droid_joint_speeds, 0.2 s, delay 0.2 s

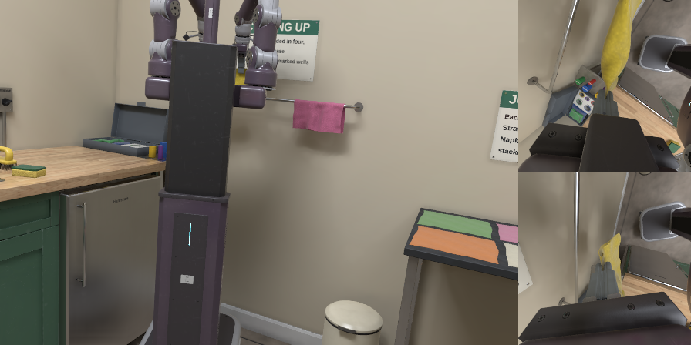R joints -27 -5 -6 139 -14 37 -51, 330 -91 1377, 31 -1 -95, -95 3 -31, 3. L joints -28 -6 -1 135 -13 36 -54, 335 73 1374, 30 -1 -95, -95 4 -30, 3. Torso joints 985. Base. Camera -1627 -256 1270, 98 2 -18, 4 -100 9

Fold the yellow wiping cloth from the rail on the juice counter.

[0.05, 0.00, 0.00, 0.00, 0.03, -0.02, -0.06, 0.96, -0.02, 0.03, 0.00, -0.03, -0.01, 0.01, 0.03, 0.96, 0.000, -0.009, 0.038, 0.45]
